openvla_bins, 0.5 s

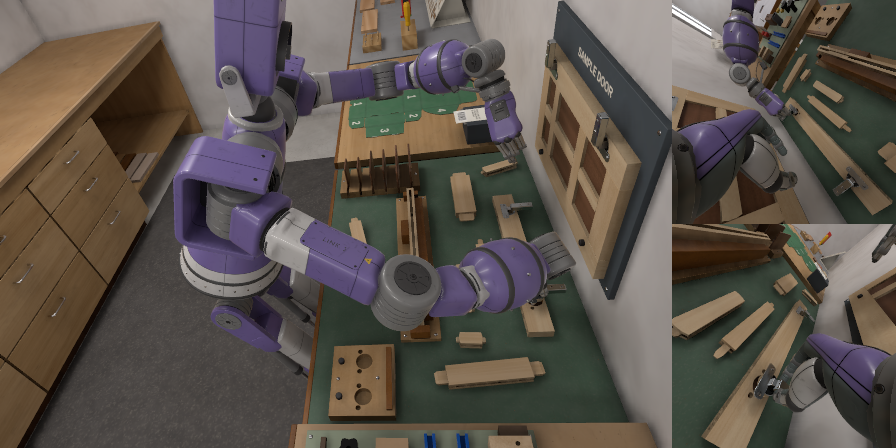R 452 139 987, 41 73 54, 9 -63 77, 3, tips 16 34 124, 15 60 126, 7 45 63, -11 42 56. L 405 -168 1042, 55 50 67, 6 -82 57, 16, tips 15 -25 124, 15 -69 125, 7 -44 74, -10 -40 66. Base. Camera 908, -19 -72 -67

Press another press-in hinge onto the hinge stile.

129 134 132 138 122 116 0 128 128 128 128 128 128 128 128 128 128 128 128 128 128 128 128 128 128 43 128 128 128 128 128 128 128 128 128 128 128 128 128 128 128
